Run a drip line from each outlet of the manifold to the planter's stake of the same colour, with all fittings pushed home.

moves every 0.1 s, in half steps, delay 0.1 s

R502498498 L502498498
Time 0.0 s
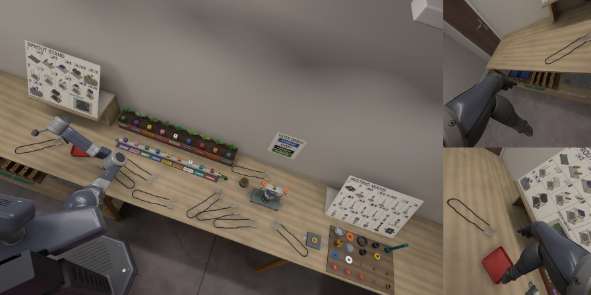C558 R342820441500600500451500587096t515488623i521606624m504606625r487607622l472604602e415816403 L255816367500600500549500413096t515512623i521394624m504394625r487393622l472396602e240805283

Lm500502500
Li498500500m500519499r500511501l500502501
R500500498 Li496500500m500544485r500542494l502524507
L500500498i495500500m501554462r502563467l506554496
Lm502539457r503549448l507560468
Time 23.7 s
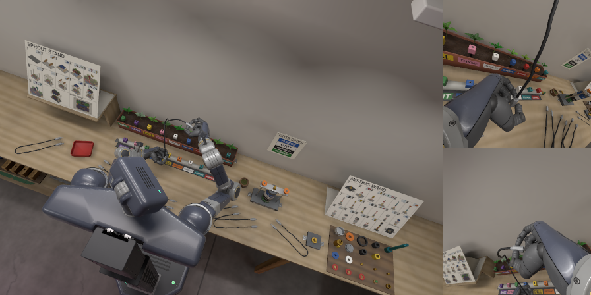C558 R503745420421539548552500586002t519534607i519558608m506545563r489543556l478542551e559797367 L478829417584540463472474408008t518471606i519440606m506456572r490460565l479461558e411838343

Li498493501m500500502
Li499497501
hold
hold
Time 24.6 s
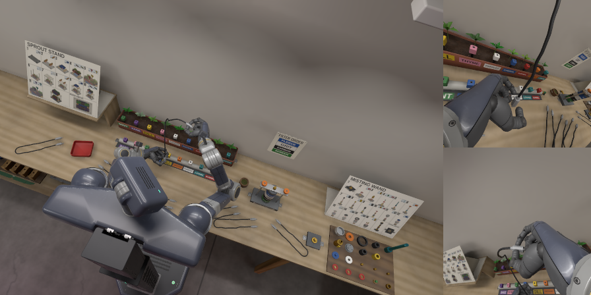C558 R503745420421539548552500586002t519534607i519558608m506545563r489543556l478542551e559797367 L477829417584540464472474408018t517477606i517430608m506456574r490460566l479461559e411838343

hold
hold
hold
hold
L503498496500500502500t501496501i501505500
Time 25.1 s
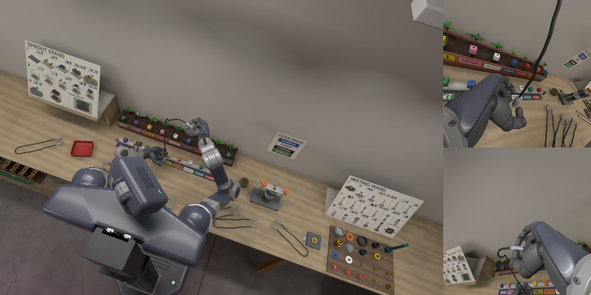C558 R503745420421539548552500586002t519534607i519558608m506545563r489543556l478542551e559797367 L477829417584540463472474408018t517477606i517430608m506456574r490460566l479461559e410838343

L503498496499500504500
Lt500496500i500505500
Lt500497500i500505500
Li500505500
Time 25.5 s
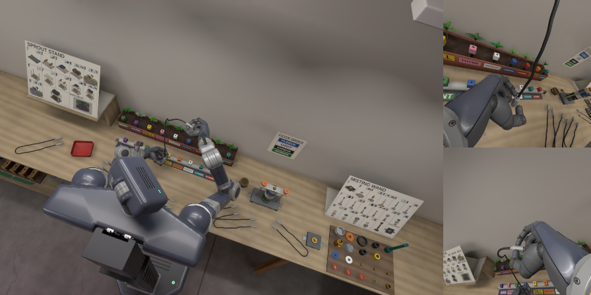C558 R503745420421539548552500586002t519534607i519558608m506545563r489543556l478542551e559797367 L477829417583541463472473408010t517472607i518436608m506456574r490460566l479461559e409837344

Lt500498500i501505500
Lt500497500i501505500
Lt500496500i500505500
Lt500496500i500505500
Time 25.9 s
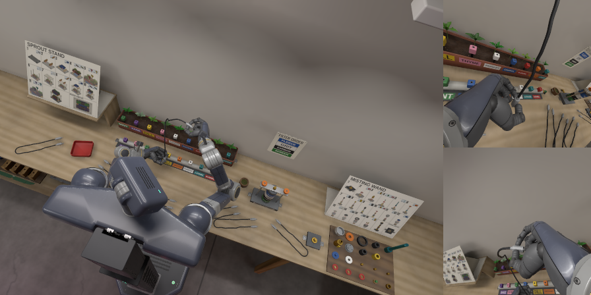C558 R503745420421539548552500586002t519534607i519558608m506545563r489543556l478542551e559797367 L477829417583541463472473408004t517469607i518442608m506456574r490460566l479461559e409837344

Lt500498498i500503498
Lt501492495i502508494m500500498r500499498l500500499
Lt502486492i503513490m500500497r500500497l501500497
Lt502485492i503514491m500500497r500500497
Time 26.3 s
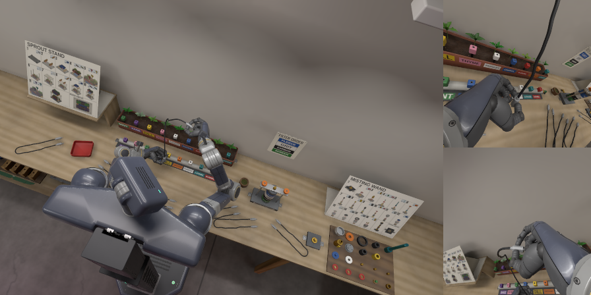C558 R503745420421539548552500586002t519534607i519558608m506545563r489543556l478542551e559797367 L477829417583541463472473408001t517466605i519444607m507456572r490460564l479461558e409837344

Lt502488494i503513492m500500498r500500498
Lt501495498i501506497m500500499r500499500l500500501
Lt500501500i500500501m500500502r500500502
Lt499503500i500498500m500500502
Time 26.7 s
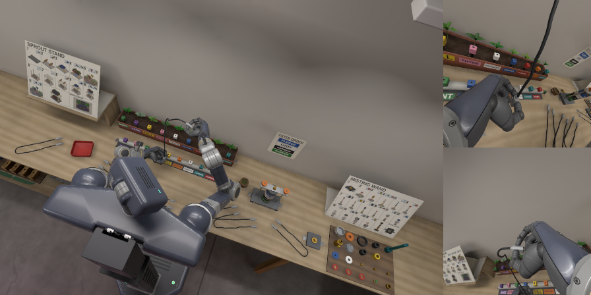C558 R503745420421539548552500586002t519534607i519558608m506545563r489543556l478542551e559797367 L477829417583541463472473408001t518466605i519443607m507456571r490460563l479461557e409837344

Lt500504500i500498499r500500501l500500501
Lt500504500i500497499
Lt499510500i499489500m500500501
Lt499507501r500500501l500500501
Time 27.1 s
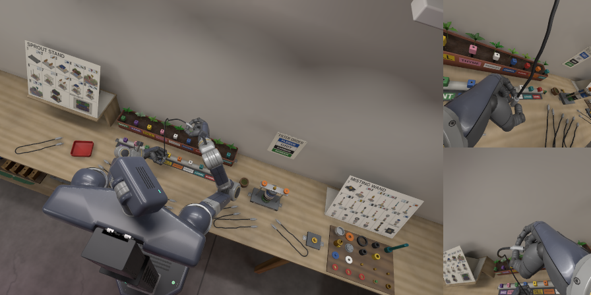C558 R503745420421539548552500586002t519534607i519558608m506545563r489543556l478542551e559797367 L477829417583541463472473408008t517471605i519439607m507456573r490460564l479461558e409837344

Lt500504501i499493501m500500501
Lr500500501
Lr500500501
Lm500500501
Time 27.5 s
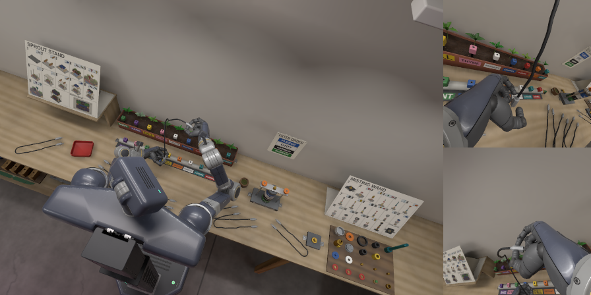C558 R503745420421539548552500586002t519534607i519558608m506545563r489543556l478542551e559797367 L477829417583541463472473408018t517477606i517430608m507456574r490460565l478461559e409837344

hold
L496500497
L492500499
hold
L496500499
